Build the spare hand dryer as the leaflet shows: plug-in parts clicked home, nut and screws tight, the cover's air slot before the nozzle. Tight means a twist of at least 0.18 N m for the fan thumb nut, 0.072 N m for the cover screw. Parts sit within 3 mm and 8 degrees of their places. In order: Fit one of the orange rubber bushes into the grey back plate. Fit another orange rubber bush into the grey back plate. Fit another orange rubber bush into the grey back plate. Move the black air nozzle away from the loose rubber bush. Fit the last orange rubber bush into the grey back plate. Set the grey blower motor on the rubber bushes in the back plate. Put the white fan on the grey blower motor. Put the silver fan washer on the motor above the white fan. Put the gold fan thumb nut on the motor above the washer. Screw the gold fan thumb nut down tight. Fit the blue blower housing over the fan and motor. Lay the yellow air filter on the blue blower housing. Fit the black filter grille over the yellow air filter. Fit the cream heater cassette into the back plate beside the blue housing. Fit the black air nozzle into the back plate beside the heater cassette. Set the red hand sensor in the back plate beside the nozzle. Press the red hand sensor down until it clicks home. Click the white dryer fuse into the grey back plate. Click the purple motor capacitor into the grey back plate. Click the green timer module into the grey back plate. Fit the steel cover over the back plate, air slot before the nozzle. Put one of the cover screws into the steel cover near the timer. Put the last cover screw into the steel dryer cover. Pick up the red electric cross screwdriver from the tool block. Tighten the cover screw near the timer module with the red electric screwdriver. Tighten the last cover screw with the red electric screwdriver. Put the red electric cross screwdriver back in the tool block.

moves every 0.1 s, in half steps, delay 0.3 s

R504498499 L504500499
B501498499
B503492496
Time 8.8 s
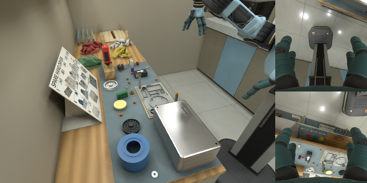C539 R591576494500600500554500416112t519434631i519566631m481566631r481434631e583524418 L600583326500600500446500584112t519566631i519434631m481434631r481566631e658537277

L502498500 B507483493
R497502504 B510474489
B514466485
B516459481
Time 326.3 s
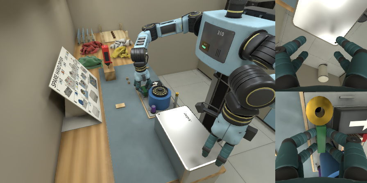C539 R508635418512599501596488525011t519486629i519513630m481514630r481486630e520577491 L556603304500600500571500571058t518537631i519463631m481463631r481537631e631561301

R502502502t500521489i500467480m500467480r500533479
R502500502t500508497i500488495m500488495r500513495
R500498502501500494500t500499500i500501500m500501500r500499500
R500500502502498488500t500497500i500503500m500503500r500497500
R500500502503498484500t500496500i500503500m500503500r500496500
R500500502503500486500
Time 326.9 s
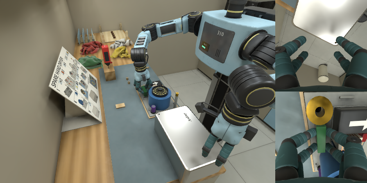C539 R508635418512599501596488525013t519486630i519514630m481515630r481486631e520577491 L556603304500600500571500571058t518537631i519463631m481463631r481537631e631561301

R500500502502500490500t500499500
R500498500501500494500m500501500
R502498502i500501500m500502500r500498500
Rm500501500
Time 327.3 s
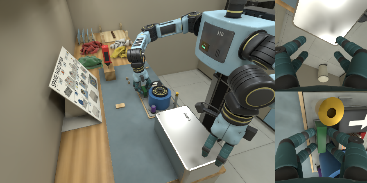C539 R507635418520598503595480525020t519482630i519518630m481518630r481482631e520577489 L556603304500600500571500571058t518537631i519463631m481463631r481537631e631561301

Rt500499500i500502500m500502500
Rt500498501i500502500r500498500
Rt500497501i500502500m500502500
R502500502t500498501i500502501
hold
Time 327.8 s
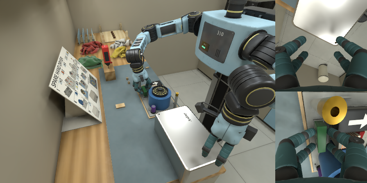C539 R507635418522598504594478525021t519482630i519519630m481519630r481480631e520577488 L556603304500600500571500571058t518537631i519463631m481463631r481537631e631561301

R502494502m500502501 L502498502500496500500t500508500i500492500m500492500r500508500
R502474502 L502498500498484500500t500519500i500481500m500481500r500519500
R502452500t500491500i500508500m500512501r500492500 L502498498496466497500
R505436497t500479500i500520500m500522500r500480500 L503500494497448495500
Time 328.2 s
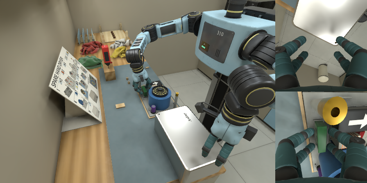C539 R507635418522598504594478525026t519479631i519521631m481520630r481478631e520577488 L556603304500600500571500571059t518537632i519463631m481463631r481537631e631561301

R508430489498500500500t500469500i500531500m500531500r500469500 L501500492495432493500
R517432477496500501500t500474500i500527500m500526500r500473500 L502502490495424493500
R521436463493500503500i500518499 L500502490496422491500
R529444455489500504500 L502502490498422491500
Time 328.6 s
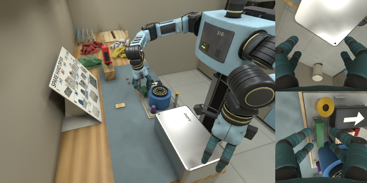C539 R507629417521598503594478525043t519470631i519529631m481530632r481471631e520575488 L556603304502600499559500581093t518555632i519446631m481446631r481554632e631560301

R533452445487500504500 L502502490500422492500
R535460441487500506500 L502504490500420492500
R538468438487500506500r500499500 L502504490500420492500
R538476436487500506500 L502506488500420492500
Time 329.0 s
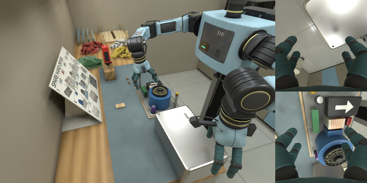C539 R510619412520598501595480526094t519444631i519555631m481555632r481446631e519571486 L556604302507600499520500598096t518556632i519444631m481444631r481556631e628559301

R541480434485500505500 L502504488501422492500
R541484432485500505500 L504506489503422493500
R541488432485500505500 L504506491503422493500
R541494432485500505500 L504508491505420493500
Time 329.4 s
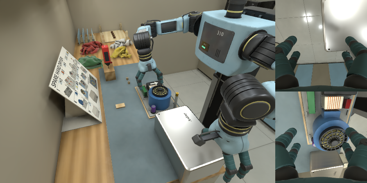C539 R516613402517598494595485527096t519444631i519556631m481556632r481444631e519569480 L556605300511599503476500597096t518556632i519444631m481444631r481556631e626558300

R539498432485500505500 L502508488505420493500
R541502432485500505500 L502510488507420495500
R539506432483500505500 L502510488507422495500
R538512436485500505500 L504514491507422495500
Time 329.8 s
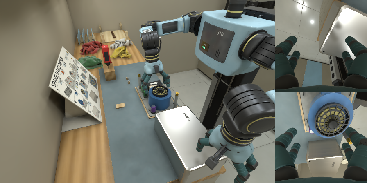C539 R522611390514598486596491528096t519444631i519556631m481556632r481444631e519569473 L556606297513599511436500577096t518556632i519444631m481444631r481556631e625558300

R535518441485500505500 L504514489507422497500
R531526453487500504500 L504518491509420498500
R523530464 L504522489508420500500
R516530479494500501500 L504528491508422500500
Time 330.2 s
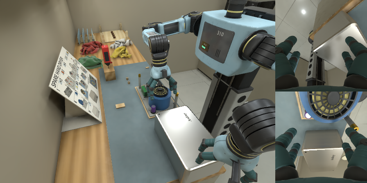C539 R528612378511597478596496529096t519444631i519556631m481556632r481444631e521570466 L556608295509598520409500542096t518556632i519444631m481444631r481556631e626559300

R508524489 L506536491508430501500
L505544493506444501500
L505544497504462501500
L502530500502480500500
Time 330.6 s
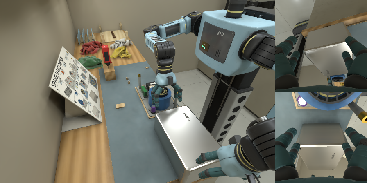C539 R532616371509596473596499529096t519444631i519556631m481556632r481444631e522572462 L556612293499596527400500498096t518556632i519444631m481444631r481556631e630561301

hold
L502504502
hold
hold
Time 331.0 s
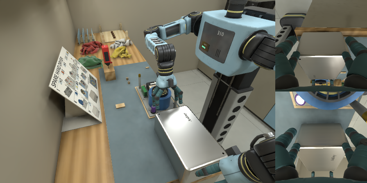C539 R532618370509596472596499529096t519444631i519556631m481556632r481444631e522573462 L557619292492595529404500472096t518556632i519444631m481444631r481556631e634563302

hold
hold
hold
L499496506
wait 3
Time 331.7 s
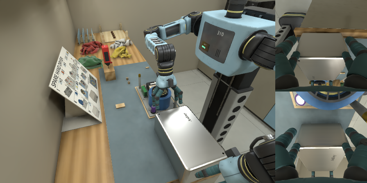C539 R532618370509596472596499529096t519444631i519556631m481556632r481444631e522573462 L557620292492595529404500472096t518556632i519444631m481444631r481556631e634563302

hold
R504512503500500502500 L499508504
R504526503498502502500 L497518507
R504538503 L497530507
R502540502 L497534506
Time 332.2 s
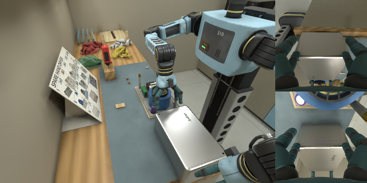C539 R532618370509596472596499529096t519444631i519556631m481556632r481444631e522573462 L556619293492595529404500472096t518556632i519444631m481444631r481556631e634563302

R502542502 L499538504
R502540500 L501538504
R505528495 L500528508
R506514489 L497514516
